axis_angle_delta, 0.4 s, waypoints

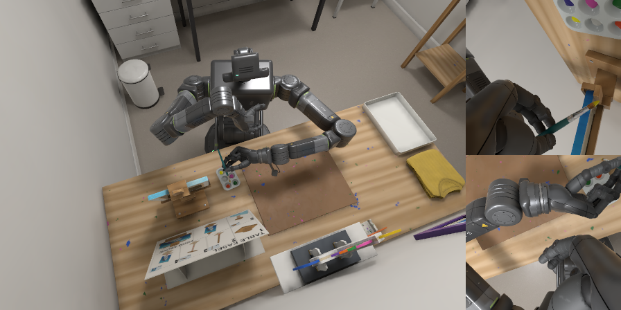R 357 62 332, -56 72 -40, 43 -15 -89, 72, tips 15 3 124, 24 90 126, 6 90 125, -10 41 66, -21 40 59. L 510 -66 186, 56 -83 6, 72 52 46, 4, tips 15 -37 124, 24 -56 125, 6 -57 125, -10 -43 56, -22 -42 51. Base. Camera 905 -35 1145, -43 -1 -90, 0 100 -1

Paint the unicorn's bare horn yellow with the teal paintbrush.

right position: 0.0 -0.2 0.8; rotation: -0.40 0.61 -0.68 2.9; gripper: 7.3; thumb: 0.0 -0.1 0.0; index: 0.0 0.0 0.0; middle: 0.0 0.0 0.0; little: 0.0 0.0 0.0
left position: 1.5 1.0 2.0; rotation: -0.68 -0.12 0.72 17.4; gripper: 0.0; thumb: 0.0 -0.9 -0.3; index: -0.2 0.4 -0.2; middle: 0.0 0.3 -0.2; ring: 0.0 0.1 0.0; little: 0.0 0.0 0.0
base: 0.0 0.0 0.0
